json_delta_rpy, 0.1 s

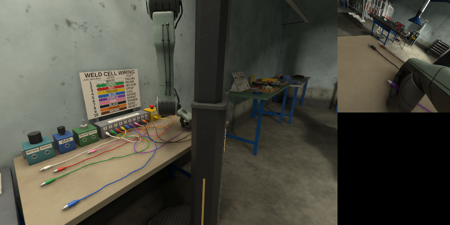R 74 -371 -3, -3 -14 -99, -99 17 0, 6, tips 23 38 128, 24 73 130, 8 53 90, -13 48 79. Base. Camera -198 664 458, 36 -88 -30, -93 -37 -3

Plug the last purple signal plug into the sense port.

{"arm": {"grip": 0.03}}
